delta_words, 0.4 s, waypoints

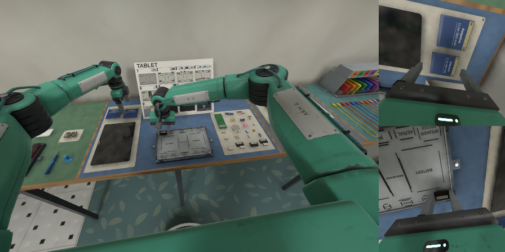R -132 552 464, -10 99 -2, -98 -11 -14, 37. L -360 509 619, 0 100 -1, -13 1 99, 98. Base. Camera 573, 0 74 67, 100 0 0

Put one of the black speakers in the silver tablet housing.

R down 1 open 15 L right 0 B500500500
